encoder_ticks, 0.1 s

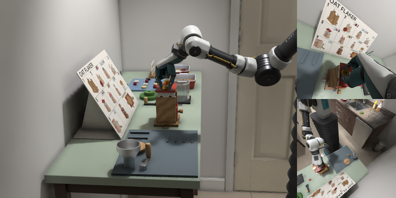R joints 18 34 100 12 -87 38, 495 -465 170, 0 1 -100, 80 -60 0, 8, tips 15 32 124, 16 65 125, 7 45 63, -10 43 56, -22 42 51. Torso joints 444. Base. Camera 728 986 609, -10 -94 -32, -99 12 -4
2252,2434,3182,2186,1057,2480,8,15,32,124,16,65,125,7,45,63,-10,43,56,-22,42,51,444,0,0,2048

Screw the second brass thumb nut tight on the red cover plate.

2340,2314,3085,1935,935,2674,0,18,46,120,17,51,120,7,45,63,-11,43,56,-21,42,51,444,0,0,2048
